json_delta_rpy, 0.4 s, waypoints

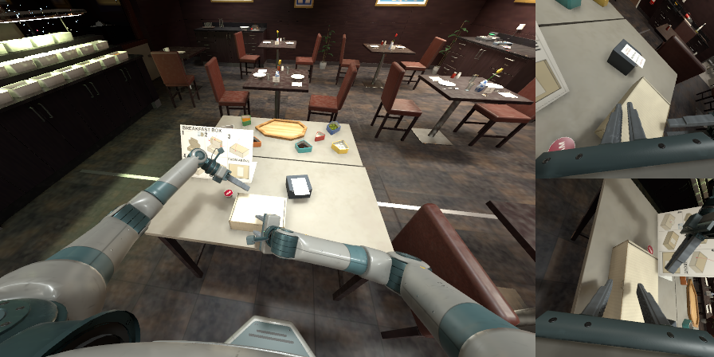R 512 107 894, 57 44 -69, 78 -4 62, 55. L 684 192 925, 5 -75 -66, -60 -55 58, 12. Base. Camera 136 13 1578, 69 9 -72, 13 -99 0

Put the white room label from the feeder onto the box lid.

{"right": {"position": {"x": 4.6, "y": -27.3, "z": 28.2}, "rotation": {"roll": 18.2, "pitch": 18.2, "yaw": -8.0}, "grip": 0.28}, "left": {"position": {"x": -27.9, "y": -3.5, "z": 11.3}, "rotation": {"roll": 5.7, "pitch": -24.3, "yaw": -22.1}}}
